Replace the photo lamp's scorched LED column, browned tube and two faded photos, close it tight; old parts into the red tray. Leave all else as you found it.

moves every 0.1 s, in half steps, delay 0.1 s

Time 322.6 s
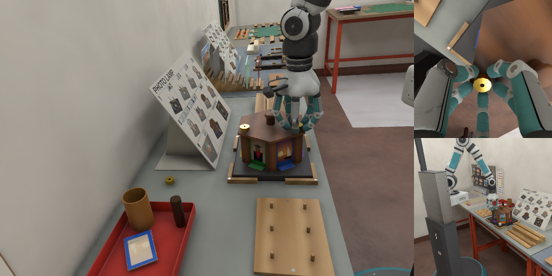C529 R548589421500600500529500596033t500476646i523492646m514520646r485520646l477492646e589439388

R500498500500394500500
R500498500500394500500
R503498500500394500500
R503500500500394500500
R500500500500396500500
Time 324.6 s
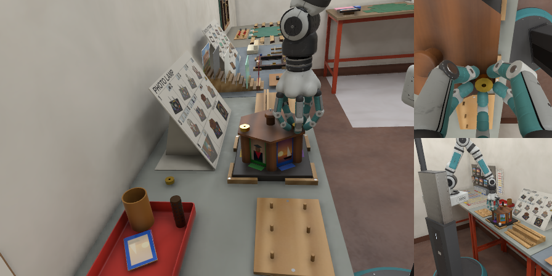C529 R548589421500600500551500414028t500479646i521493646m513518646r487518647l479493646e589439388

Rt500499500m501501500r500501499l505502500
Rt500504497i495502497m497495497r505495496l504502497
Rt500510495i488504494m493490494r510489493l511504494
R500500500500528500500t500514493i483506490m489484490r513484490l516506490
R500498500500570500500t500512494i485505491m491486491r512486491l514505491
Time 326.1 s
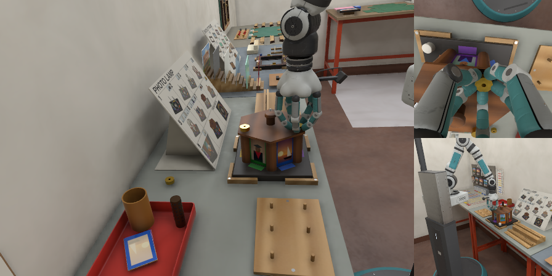C529 R548589421500600500409500458021t500483646i517493646m512515646r488514647l484495646e589439389

R498498499500606500500
R497498500500606500500m487487490l517502490
R497498500500606500500
R497498500502606501500
R497498500502604501500
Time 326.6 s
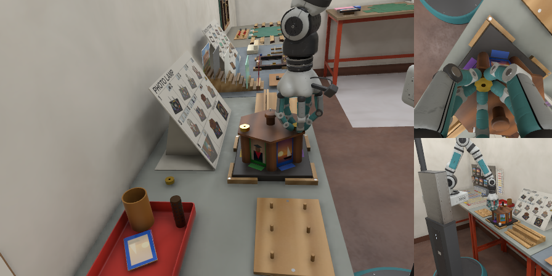C529 R548589421500600499416500554021t500483646i516493646m511515646r488514647l484495646e589439389

R499498502500604500500
R499498502500606500500
R498498503500606500500
R498498503500606500500
R499498502500606500500i485510490m489486490r513486489l518502490
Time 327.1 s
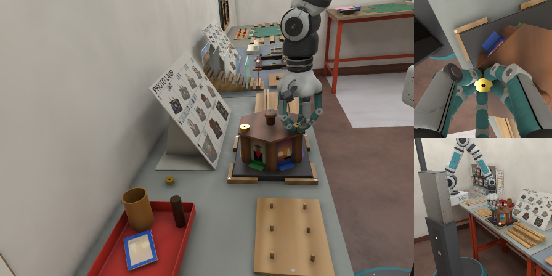C529 R548589421500600500499500600021t500483646i516493646m511515646r488514647l484495646e589439388

R499498502502606501500
R500498503502606501500
R500498503502604501500
R500498503500604500500t500508496i491506495m493492495r508492495l510501495
R500498503500606500500t500501500i499501500m499499500r501499500l501500500
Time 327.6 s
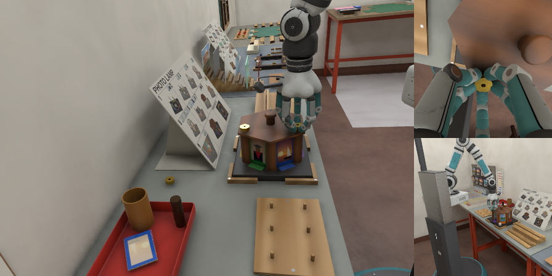C529 R548589421500600500583500556021t500483646i517494646m511515646r488514647l484494646e589439388

R500498503500606500500t500499500i501500500m500501500r499500500l499500500
R502500501502606501500m500501500
R502500501502580501500t500499499i501500499m500501499r500500499l500499499
R500500500500500500500m501501499r500501499l500499499
R500500500500428500500t500496499i504499499m503504499r498503499l497498499
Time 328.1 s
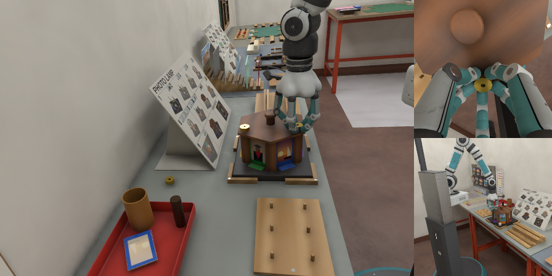C529 R548589421500600500595500468024t500481647i518493646m512517647r487516647l481495647e589439388

R502498501500398500500t500495500i505499500m503504500r498504499l495498499
R503498500500394500500r499505500l496498501
R503500500500394500500m501501501r500502500l498499501
R501500498500394500500m500499501
R500498500500396500500
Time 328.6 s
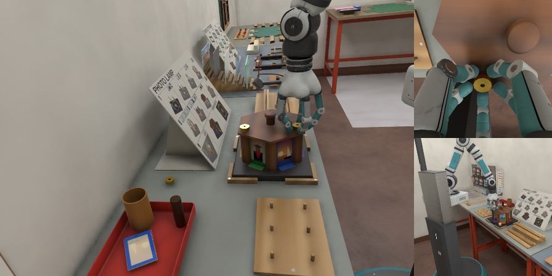C529 R548589421500600500587500550034t500476646i523492646m514521646r485521646l477492647e589439388

R500498500500396500500
R502500501500394500500i500501500
R503500500500394500500
R503498500500394500500
R500498500500394500500
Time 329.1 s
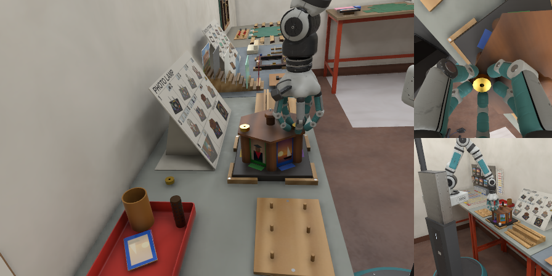C529 R548589421500600500506500600033t500476646i523492646m514520647r485520646l477492647e589439388

R500500500498396499500
R501500498498396499500
R503498500500394500500
R502498501500394500500
R500500500500394500500
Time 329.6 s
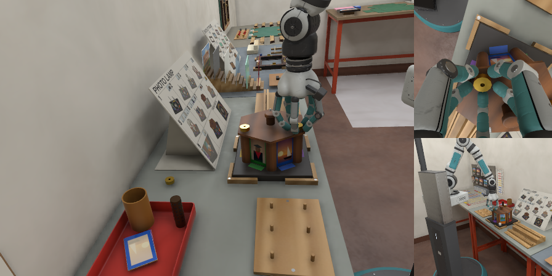C529 R548589421500600500420500559033t500476646i523493646m514519647r485520646l477492647e589439388

R500500500500394500500
R501498498500396500500
R503498500500396500500
R502500501500394500500
R500500500500394500500
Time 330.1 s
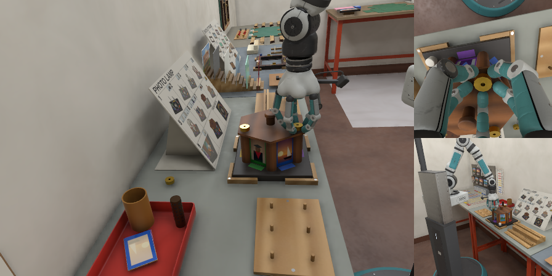C529 R548589421500600500406500465033t500476646i523493646m514519647r485520646l477492647e589439388

R500498500500394500500
R501498498500394500500
R503498500500396500500
R502500501500396500500
R502500501500394500500t500501500m499498500r501499500l502501500
